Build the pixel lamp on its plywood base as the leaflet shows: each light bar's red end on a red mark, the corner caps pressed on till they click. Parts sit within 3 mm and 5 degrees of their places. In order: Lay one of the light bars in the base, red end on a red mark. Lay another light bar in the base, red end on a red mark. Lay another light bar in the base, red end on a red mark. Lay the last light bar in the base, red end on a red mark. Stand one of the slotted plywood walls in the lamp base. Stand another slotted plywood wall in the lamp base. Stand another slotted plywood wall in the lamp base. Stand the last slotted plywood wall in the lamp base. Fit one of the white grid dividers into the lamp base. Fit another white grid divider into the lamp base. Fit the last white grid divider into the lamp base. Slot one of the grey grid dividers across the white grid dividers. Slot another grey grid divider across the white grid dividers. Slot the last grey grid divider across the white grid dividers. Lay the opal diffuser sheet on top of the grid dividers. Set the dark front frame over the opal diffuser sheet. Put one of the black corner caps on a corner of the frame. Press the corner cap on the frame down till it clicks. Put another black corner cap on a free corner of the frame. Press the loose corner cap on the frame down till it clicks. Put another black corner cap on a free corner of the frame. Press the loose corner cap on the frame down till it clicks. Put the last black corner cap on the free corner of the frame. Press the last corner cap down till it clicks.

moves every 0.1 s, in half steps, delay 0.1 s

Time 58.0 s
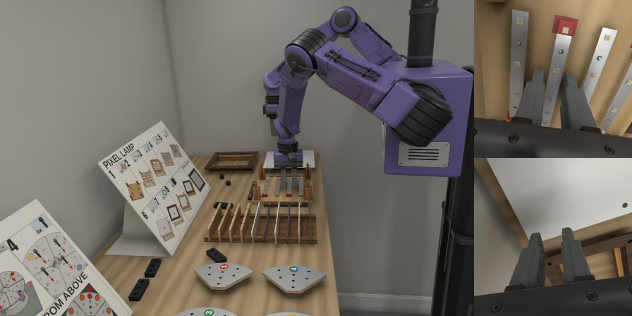C519 R532605610500600500467500406023e597501587 L535632533500600501402500517023e542517473

L492394491500500500497e504446447
L467398468
L438420443
L410454420
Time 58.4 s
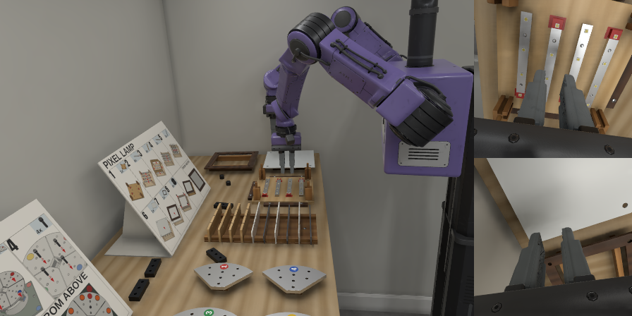C519 R532605610500600500467500406023e597501588 L533617532500600502401500517020e543509466

L395478407
L390494404
L389500402497500500500
L390500404
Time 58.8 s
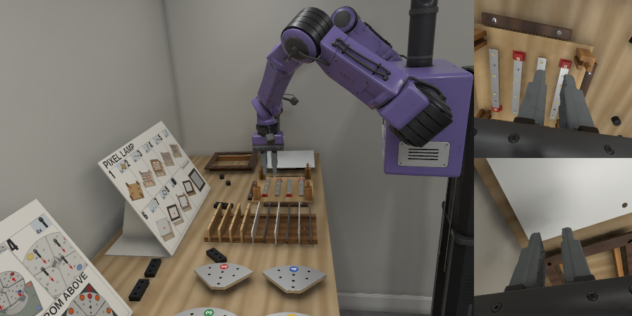C519 R532605610500600500467500406023e597501588 L515611516501600502401500517020e538507452

L389500402e468524425
L390500401
L390502401
L390500401
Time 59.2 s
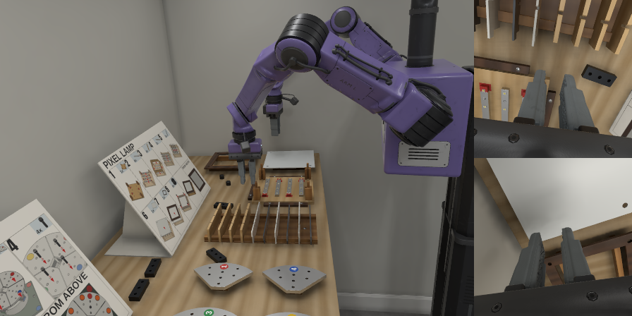C519 R532605610500600500467500406023e597501588 L497611500500600501402500517020e533510439

L392502405
L398514410
L409530422
L437546444
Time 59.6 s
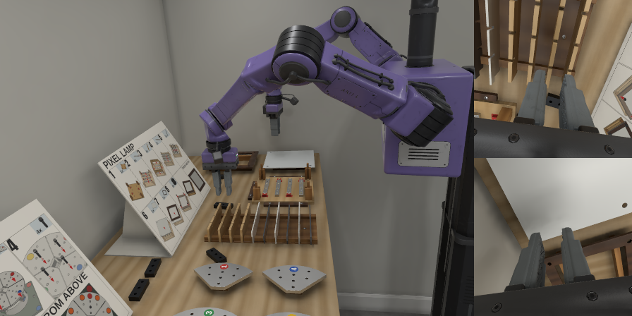C519 R532605610500600500467500406023e597501588 L482611486500600501402500517020e529515430

L464550468499500502500
L486538489
L497520497
L500506500499500502500
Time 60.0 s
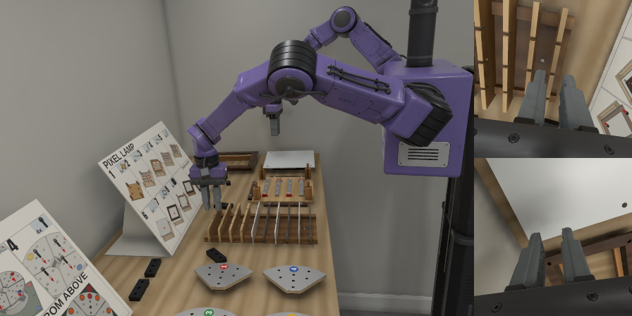C519 R532605610500600500467500406023e597501588 L473619478500600500401500517020e526521428

L500500500
Le498504496
hold
hold
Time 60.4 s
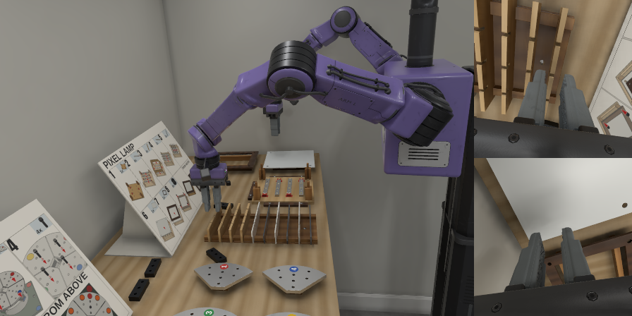C519 R532605610500600500467500406023e596501588 L473619478500600500401500517020e526522429

hold
hold
L503518500
L504534501
L504548501
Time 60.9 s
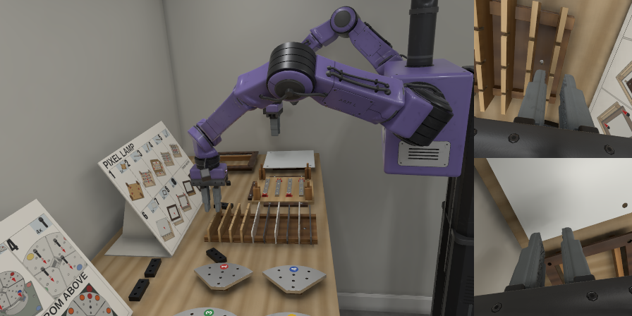C519 R532605610500600500467500406023e596501588 L473620478500600500401500517020e525522428

L502544501
L500530500
hold
hold
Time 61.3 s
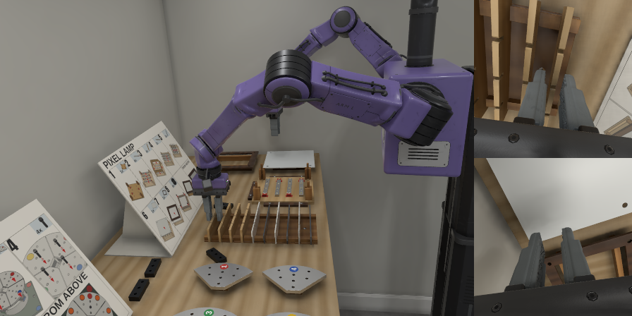C519 R532605610500600500467500406023e596501588 L474627479500600500401500517020e524526430

hold
L500500500500500500480
L500500500
hold
hold
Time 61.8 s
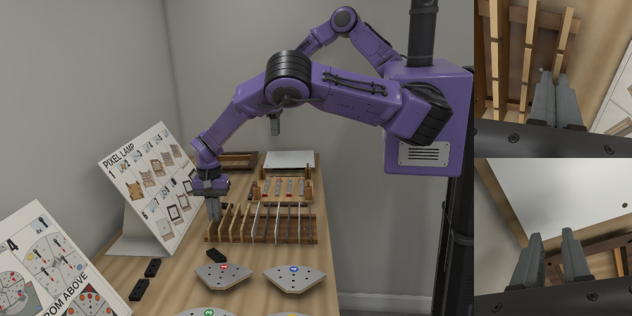C519 R532605610500600500467500406023e596501588 L474627479500600500401500517005e524526430

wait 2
L500480500
L500456500
L500418500
L505392507
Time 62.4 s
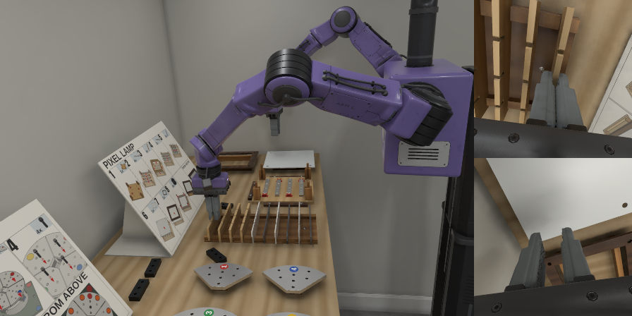C519 R532605610500600500467500406023e596501588 L474625479500600500401500517005e524525429

L519388528
L536402557e526452513
L555438588
L566468610
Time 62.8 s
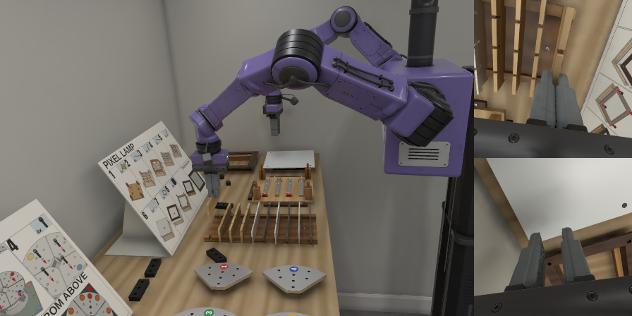C519 R532605610500600500467500406023e596501588 L476608482499600500401499517005e529516429

L574492619
L576498626
L577500624
L577500624e515502584
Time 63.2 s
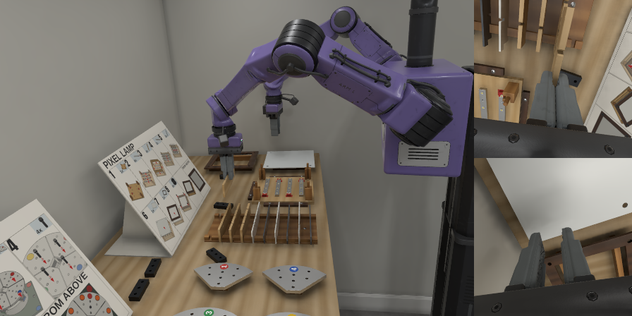C519 R532605610500600500467500406023e596501588 L487604500500600499401500517005e531512440

L576500623
L576502623
L573502620
L569508612
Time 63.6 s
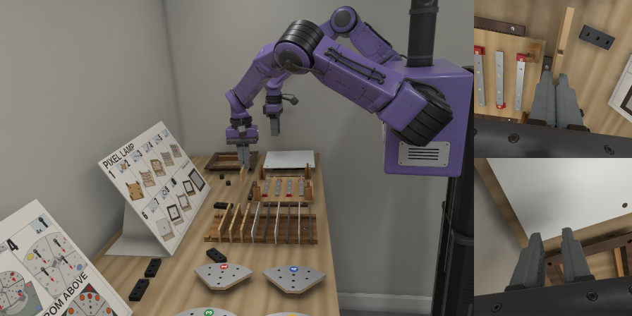C519 R532605610500600500467500406023e596501588 L499604521500600499401500517005e534513454

L552522583
L533532552
L514530521
hold
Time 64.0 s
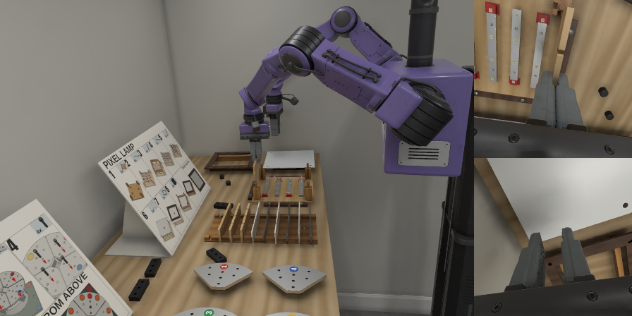C519 R532605610500600500467500406023e596501588 L509607537500600499401500517005e538516467

hold
hold
hold
L500510500
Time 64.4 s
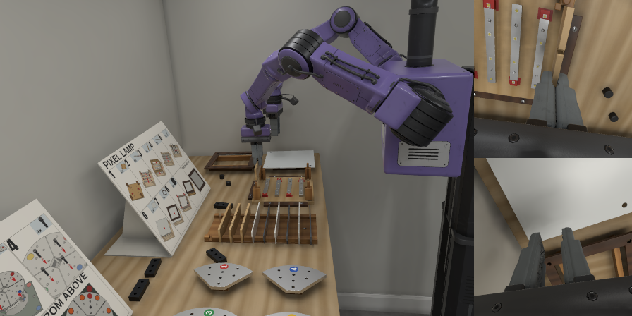C519 R532605610500600500467500406023e596501588 L509609537500600500401500517005e538517468

L501522498
L501530498
L501528498
L500522500
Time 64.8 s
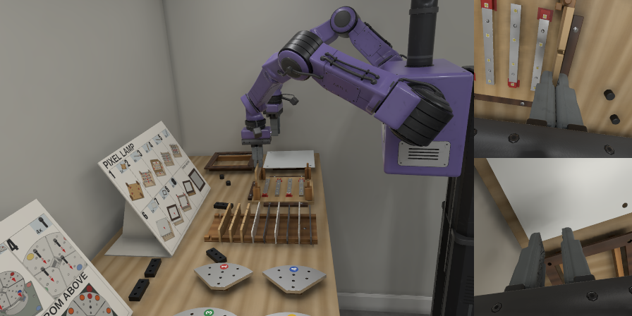C519 R532605610500600500467500406023e596501588 L509611537500600500401500517005e537518468

L500514500
L500512500
L500512500
L500516500
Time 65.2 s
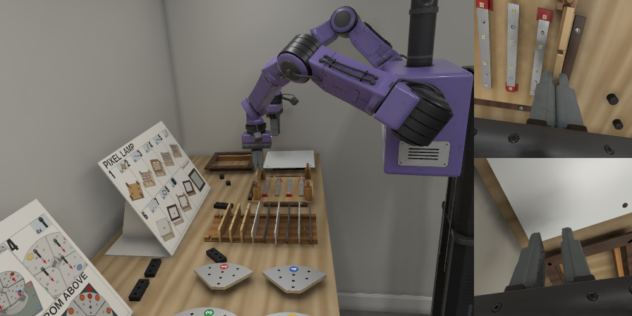C519 R532605610500600500467500406023e596501588 L509615537500600500401500517005e537520469

L500516500
hold
hold
hold
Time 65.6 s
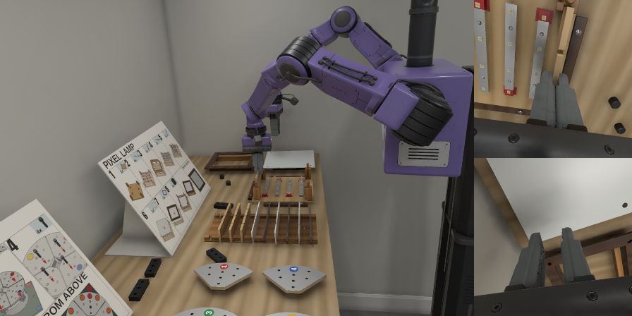C519 R532605610500600500467500406023e596501588 L509617537500600500401500517005e537521470

hold
L500508500
L500516500
L500526500
L501530498
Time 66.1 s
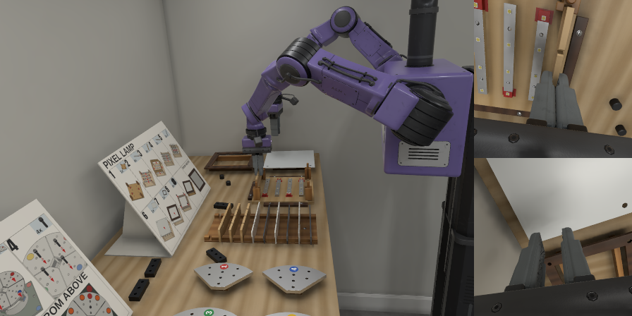C519 R532605610500600500467500406023e596501588 L509619537500600500401500517005e536522470

L501532498e492520501
L500528500
L500520500
L500514500
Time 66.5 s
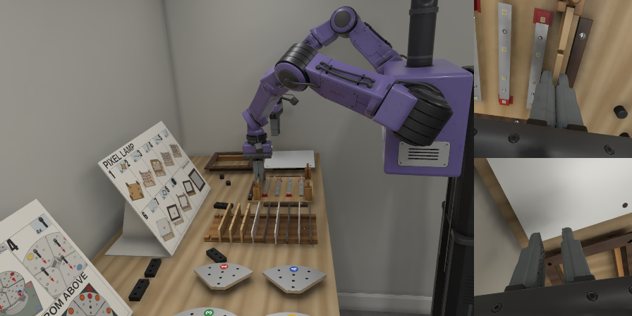C519 R532605610500600500467500406023e596501588 L509624537500600500401500517005e535525471

hold
hold
hold
L500500500500500500510
hold
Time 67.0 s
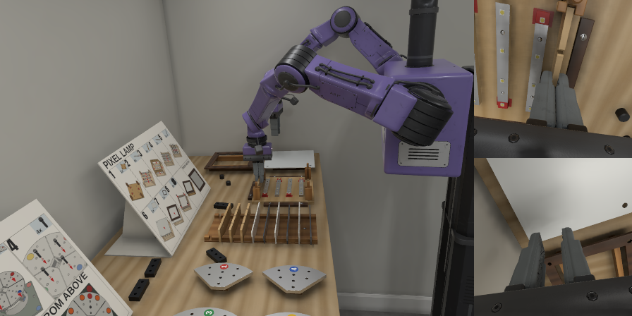C519 R532605610500600500467500406023e596501588 L509625537500600500401500517005e535526471

hold
hold
hold
hold
hold
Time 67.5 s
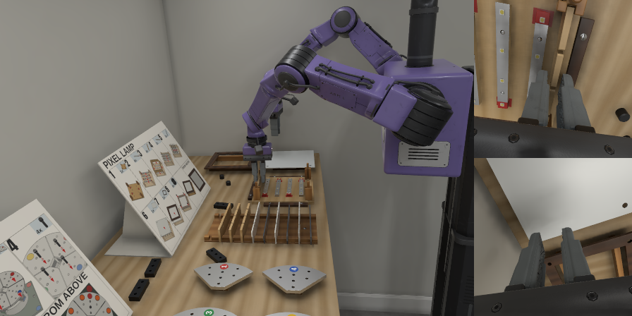C519 R532605610500600500467500406023e596501588 L509625537500600500401500517015e535526471

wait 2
L500482500
L500462497
L493432487
L488416470500500500505
L472428439
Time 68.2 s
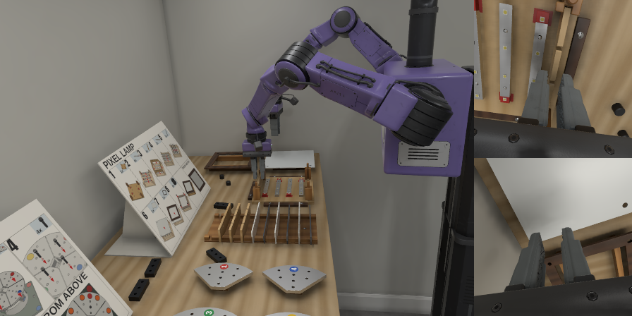C519 R532605610500600500467500406023e596501588 L509621537500600500401500517015e536523470

L459452411
L445480389
L442494381e476480406
L441500378
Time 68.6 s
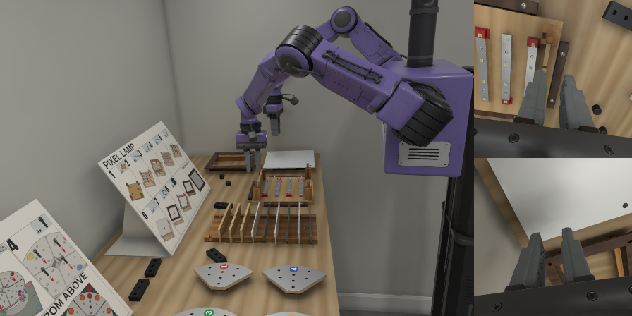C519 R532605610500600500467500406023e597501588 L504611525500600500401500517020e535514458

L443500380
L443500380
L443500380
L441500378
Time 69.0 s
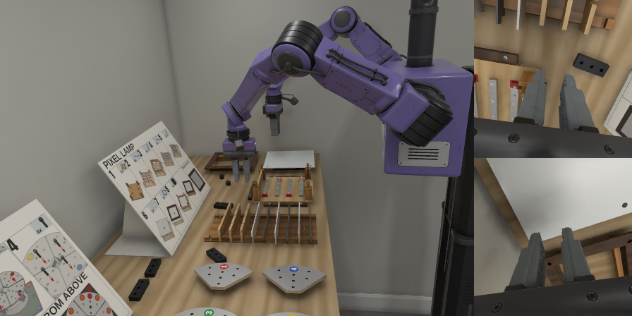C519 R532605610500600500467500406023e596501588 L494611505500600500401500517020e531513443

L445504381
L449516392e492518427
L456534408
L471548438
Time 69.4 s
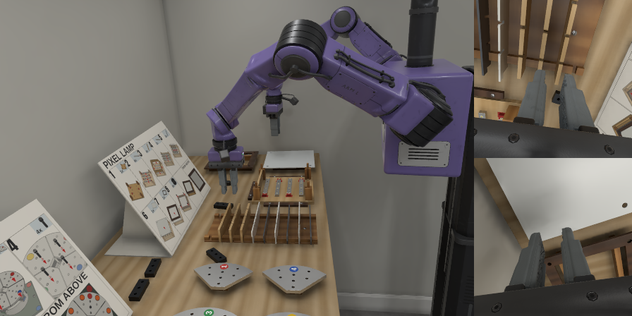C519 R532605610500600500467500406023e596501588 L485611485500600500401500517020e530513430

L484548466
L494534488
hold
hold
